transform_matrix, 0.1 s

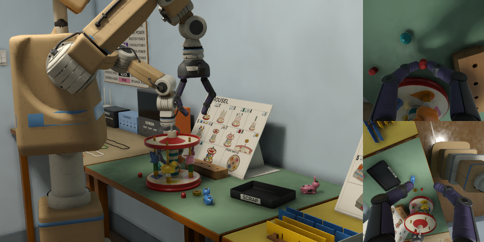R 371 -108 1111, 0 0 -100, -100 4 0, 37, tips 0 -27 145, 0 27 146. L 415 423 822, 0 0 -100, 100 2 0, 12, tips 0 14 145, 0 -14 146. Base. Camera -39 -1503 1356, 25 95 -18, 96 -26 -3
right matrix: -0.040 -0.999 0.000 0.371 -0.999 0.040 0.002 -0.108 -0.002 0.000 -1.000 1.111; gripper: 0.037; thumb: 0.000 -0.027 0.145; index: 0.000 0.027 0.146
left matrix: -0.025 1.000 0.003 0.415 1.000 0.025 -0.002 0.423 -0.002 0.003 -1.000 0.822; gripper: 0.012; thumb: 0.000 0.014 0.145; index: 0.000 -0.014 0.146
base: 0.000 0.000 0.000

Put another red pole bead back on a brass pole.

right matrix: -0.040 -0.999 0.001 0.370 -0.999 0.040 0.001 -0.108 -0.001 -0.001 -1.000 1.111; gripper: 0.038; thumb: 0.000 -0.027 0.146; index: 0.000 0.028 0.146
left matrix: -0.095 0.996 -0.005 0.415 0.996 0.095 0.002 0.421 0.003 -0.004 -1.000 0.867; gripper: 0.000; thumb: 0.000 0.004 0.141; index: 0.000 0.000 0.140
